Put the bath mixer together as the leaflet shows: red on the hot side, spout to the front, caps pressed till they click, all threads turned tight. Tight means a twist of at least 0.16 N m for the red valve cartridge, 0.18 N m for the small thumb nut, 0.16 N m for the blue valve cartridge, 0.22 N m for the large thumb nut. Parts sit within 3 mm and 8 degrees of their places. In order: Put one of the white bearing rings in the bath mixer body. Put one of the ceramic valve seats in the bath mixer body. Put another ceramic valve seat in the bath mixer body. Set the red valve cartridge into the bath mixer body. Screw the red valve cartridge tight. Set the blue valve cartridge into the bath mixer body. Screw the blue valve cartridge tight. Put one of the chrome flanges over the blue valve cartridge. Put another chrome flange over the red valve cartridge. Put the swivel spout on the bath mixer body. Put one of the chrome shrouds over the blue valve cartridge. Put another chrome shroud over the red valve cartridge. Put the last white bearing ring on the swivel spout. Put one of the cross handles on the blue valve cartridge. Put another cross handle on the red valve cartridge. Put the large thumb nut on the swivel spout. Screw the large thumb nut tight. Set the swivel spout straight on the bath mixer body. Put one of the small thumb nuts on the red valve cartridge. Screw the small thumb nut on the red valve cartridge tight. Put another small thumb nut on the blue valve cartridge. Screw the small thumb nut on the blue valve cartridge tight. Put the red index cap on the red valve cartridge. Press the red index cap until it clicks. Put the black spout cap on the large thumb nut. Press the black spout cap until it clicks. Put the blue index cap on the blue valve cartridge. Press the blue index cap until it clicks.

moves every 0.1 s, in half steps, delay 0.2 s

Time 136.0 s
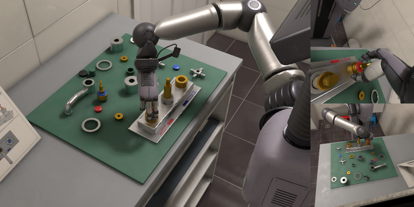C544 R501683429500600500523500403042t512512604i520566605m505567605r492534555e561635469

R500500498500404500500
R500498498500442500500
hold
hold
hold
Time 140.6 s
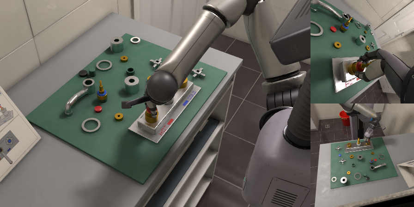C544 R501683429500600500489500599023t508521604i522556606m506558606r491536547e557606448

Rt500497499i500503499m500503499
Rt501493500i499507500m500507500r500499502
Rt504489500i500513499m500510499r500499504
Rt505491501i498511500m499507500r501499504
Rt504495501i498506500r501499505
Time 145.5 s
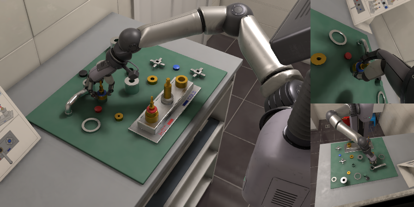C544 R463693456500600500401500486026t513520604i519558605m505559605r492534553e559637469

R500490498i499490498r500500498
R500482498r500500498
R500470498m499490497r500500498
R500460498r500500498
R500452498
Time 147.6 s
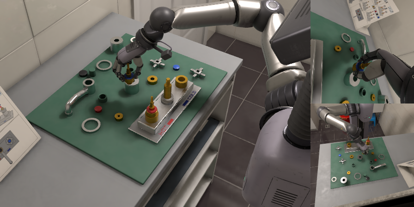C544 R492677460499600501402500483025t513521604i520557605m504558605r492536547e586639475

R622480515498494498500
R618480515500494498500
R609484515500494498500
R590494512
R568502509500496498500
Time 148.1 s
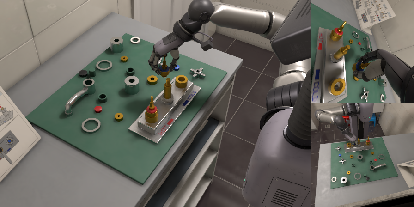C544 R517674463499600500402499479025t513521604i520557605m504558605r492536547e607656474

R538504505
R516502500
hold
hold
hold
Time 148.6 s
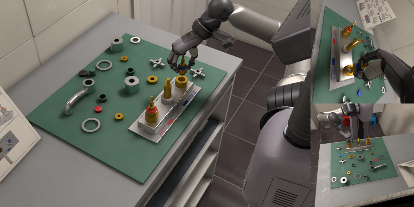C544 R524675464500600500403500477025t513521604i520557605m504558605r492536547e612664471

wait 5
R500512500t500519494
R500524500
R500532500
R500530498
R500526498
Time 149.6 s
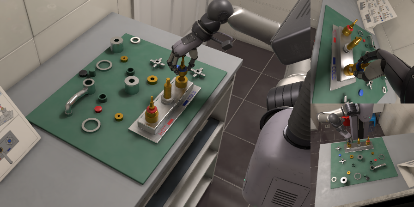C544 R524679465500600500403500477024t512521604i520557605m504558605r492536547e613665471

R500522498
hold
hold
R500502498
hold
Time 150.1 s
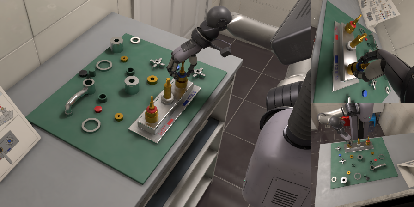C544 R524682464500600500403500477024t512521604i520557605m504558605r492536547e614667470

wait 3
R500502498498516500500
R500502498498538500500
R498502498500572498500
R498502498500600498500t503518495m501489496
R498502498500618498500
R498500498500626500500
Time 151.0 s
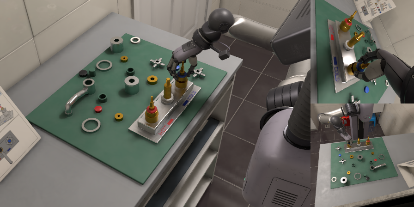C544 R524682464500600500400500503024t510521604i520557605m504559605r492536547e615667470

R498500498500628500500
R498500498502628500500
R498500500502628500500t504518495
R498500500502628500500
R498500500500628500500
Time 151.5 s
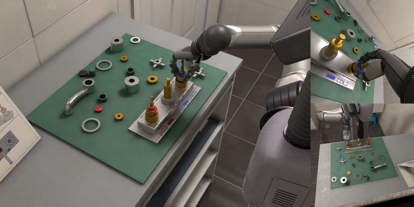C544 R524682464500600499450501587025t511521604i520557605m506559605r492536547e604653475

R498500498500626498500e395400491
R498500498502618498500e409394475
R498500498502606498500e426398465
R498498498502572500500t504519495m499489496
R498500500500538500500
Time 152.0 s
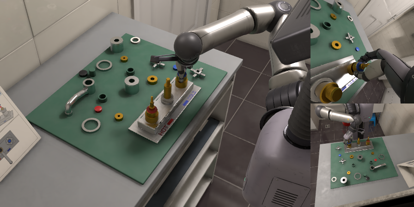C544 R524682465500600500530500595025t512521604i520557605m506558605r492536547e583631473

hold
R498500498
hold
Rt503515496i499493498m499492497
R500500498500498500500t501505499i499498499m500497499e503492497
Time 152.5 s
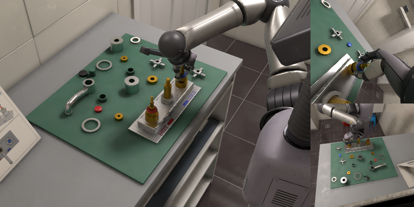C544 R524682465500600500552500585025t512521604i520557605m506558605r492536547e580627471

R502500498500496500500t500499500i500501500m500501500e505488495
R502500498500486500500t500498500i500502500m501502500e512482492
R500500498500472500500t500497500i500503500m500503500
R500500498500438500500t500496500i500504500m500504500
R500498498500406500500t500493500i500506500m500506500r500499504
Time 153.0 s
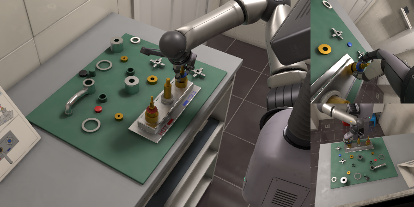C544 R524682465500600500546500589030t512518604i520560605m506561605r492536547e582625470

R500498498500382500500t500495500i500505500
R501498496500374500500m500503500r500499504e604636530
R499500496500370502500i500502500r500499505
R500498498502372502500e590680502
R500498500502372500500
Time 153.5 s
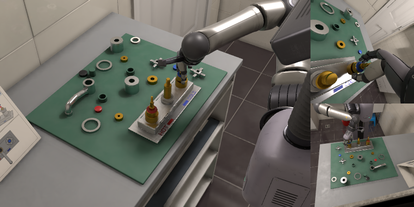C544 R524682464500600499466501594041t512512604i520566605m506566605r492534552e601645475

R502498500502372500500r500500502
R502500500502372500500e550584470
R500500500502372502500
R500500500502372500500
R498498500502370500500
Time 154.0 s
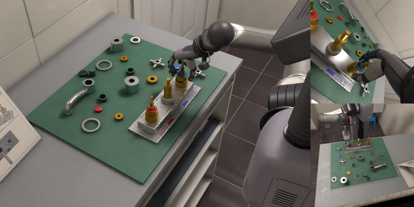C544 R524682464501600499407501536042t512512604i520566605m506566605r492534555e614669470

R498498500500370500500
R498498500500370502500
R498498500500372502500
R498498500500372502500
R498498498500372500500
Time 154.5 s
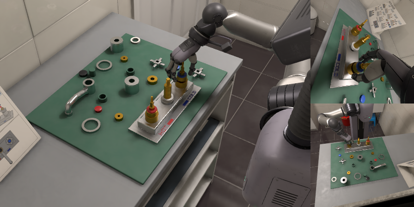C544 R524682465501600500423500436042t512512604i520566605m506566605r492534556e609662473

R498498498500370500500
R498498498500370500500
R498498498500372500500
R498498498500380500500
R498498498498394500500
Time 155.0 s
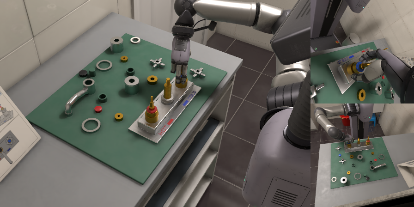C544 R524682465500600500509500400042t512512604i520566605m506566605r492534556e591640475

R501498496498428500500
hold
R500498498
hold
hold
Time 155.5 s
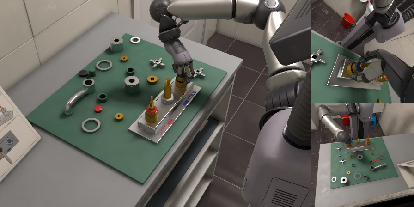C544 R524682465501600499555499417042t512512604i520566605m506566605r492534556e581634474

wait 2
Rt501509500i500492500m500492500
R500498498500502500500t501512500i500488500m500488500
Rt500502500i500499500m500499500
R500498498500504500500t500508499i499498500m500497499r500500499
Rt501515496i499495498m499495497r500500497
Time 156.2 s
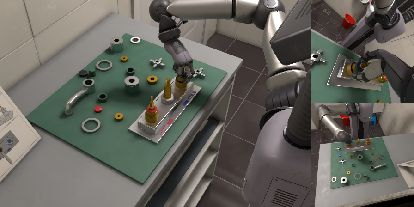C544 R524682465500600500555499416028t513519605i520559605m506559606r492534556e580634474

R500500498502504500500t502521494i499490498m499490497
R501500496502504500500
R501498496500506500500r500500498
R501498496500514500500r500500498
R501498496500528500500r500500498
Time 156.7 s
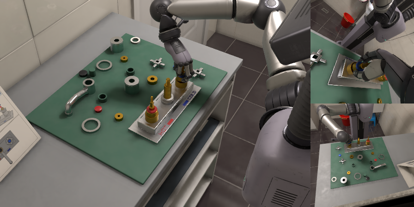C544 R524682465500600500553500415025t513521604i520558605m505558604r492534553e581634474

R503498497500560500500i499492498r500500498
R503498497500594500500
R502500498500618500500r500500498
R500500498500626500500
R499500496500628502500
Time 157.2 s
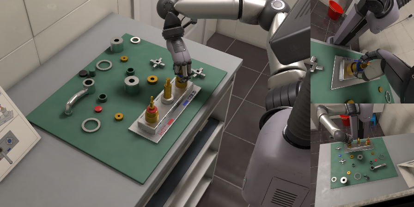C544 R524682465500600500506500400025t512521604i520558605m505558605r492534550e591640475

R499500496500628502500r500501499
R499498496500628502500e574622482
R498498498500628500500
R498498498500628500500
R498500498500628500500r500501499
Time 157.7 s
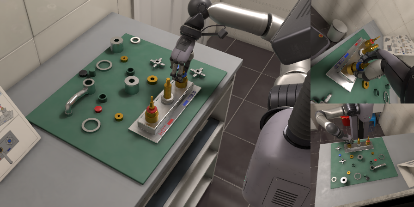C544 R524682465500600500429500430025t512521604i520558605m505558605r492535548e609662473

R498500498500628502500
R500500498500628502500
R500498498502628500500
R498498498500628500500
R498500500502628500500
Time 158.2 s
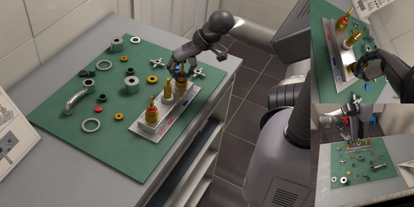C544 R524682465500600499402500518025t512521604i520558605m505558605r492536547e614669470

R498500500502628500500
R498500500502628498500
R498500500500628500500
R500498500500628500500e398376499
R500500498502626500500e400374481
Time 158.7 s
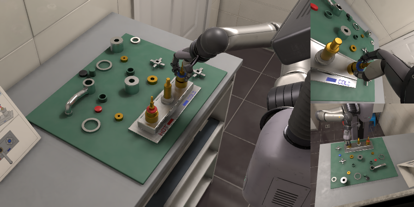C544 R524682465500600499466501594025t512521604i520558605m505558605r492536547e600648475

R500498498502618498500e408374465
R500498498502606500500e424386454
R500498500502572500500
hold
R502498500500512500500
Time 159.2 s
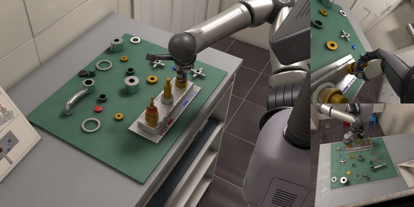C544 R524682464500600500542500591025t512521604i520559605m505558605r492536547e582623469

hold
hold
R500498498500498500500t502514496i499494498m500494498
R500498498500494500500t501505499i500498499m500498499
R500498498500486500500t500499500i500501500m500501500
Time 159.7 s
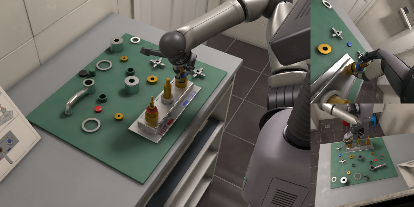C544 R524682465501600500551500586025t512521604i520558605m505558605r492536547e581622468

R500498498500470502500t500498500i500502500m500502500
R500500498500438502500t500497500i500504500m500504500
R500500498500404500500t499496500i500504500m500505500
R500500498500382500500t500493500i500505500m500506500r500499504e597596532
R499498496500372500500t500495500e603654536
